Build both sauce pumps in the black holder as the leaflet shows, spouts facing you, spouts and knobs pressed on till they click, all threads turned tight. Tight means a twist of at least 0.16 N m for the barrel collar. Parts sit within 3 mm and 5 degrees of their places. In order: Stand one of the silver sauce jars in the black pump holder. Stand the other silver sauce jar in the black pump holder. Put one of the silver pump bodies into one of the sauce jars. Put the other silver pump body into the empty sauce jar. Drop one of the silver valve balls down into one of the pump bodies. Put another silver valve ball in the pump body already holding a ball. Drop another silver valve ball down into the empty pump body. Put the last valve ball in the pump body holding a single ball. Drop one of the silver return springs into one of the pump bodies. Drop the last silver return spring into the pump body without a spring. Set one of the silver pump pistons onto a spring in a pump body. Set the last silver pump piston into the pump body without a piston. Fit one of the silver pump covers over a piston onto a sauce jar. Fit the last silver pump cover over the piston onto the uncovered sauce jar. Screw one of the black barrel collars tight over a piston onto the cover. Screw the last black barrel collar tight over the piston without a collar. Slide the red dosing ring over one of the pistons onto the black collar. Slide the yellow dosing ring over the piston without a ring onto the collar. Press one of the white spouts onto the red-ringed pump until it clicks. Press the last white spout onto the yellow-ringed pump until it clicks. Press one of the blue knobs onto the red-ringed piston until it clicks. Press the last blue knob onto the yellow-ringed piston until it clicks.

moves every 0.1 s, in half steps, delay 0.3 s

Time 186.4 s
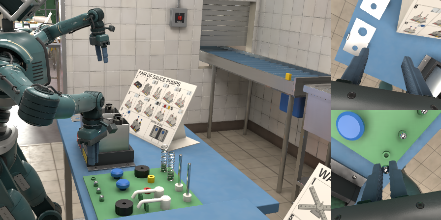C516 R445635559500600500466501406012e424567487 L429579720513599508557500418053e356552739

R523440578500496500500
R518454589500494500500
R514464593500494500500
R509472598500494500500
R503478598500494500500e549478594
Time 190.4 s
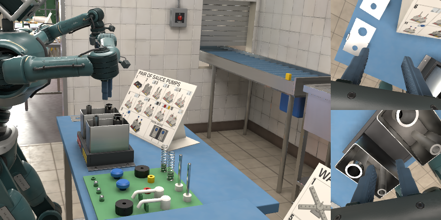C516 R447598621500600501479501402032e455551549 L429579720513599508557500418053e356552739

R503534399500506500500
R501536401500506500500
R501538403498506500500
R503542405498506500500
R503546405e438512415
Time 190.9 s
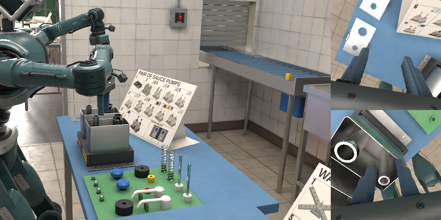C516 R448606593501600501474501403032e450556520 L429579720513599508557500418053e356552740

R502550407500504500500
R502552409500506500500
R502558413498506500500
R503564419
R502568430500504500500
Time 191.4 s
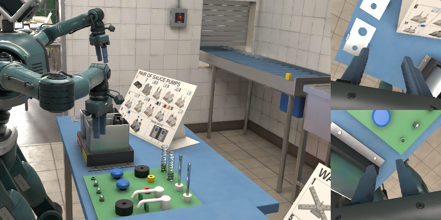C516 R448618567500600501469501405032e434561495 L429579720513599508557500418053e356552739

R501570444
R501558464
R500544482
R501522494
hold
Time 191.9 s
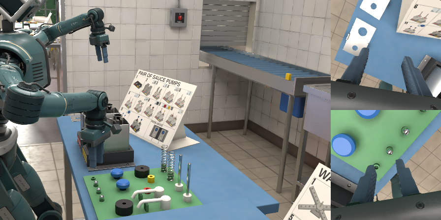C516 R449636548500600500466500406032e417566482 L429578720513599508557500418053e356552739

R500500500
hold
R500502500
R498514502
R498526502
R500532502
R500532500
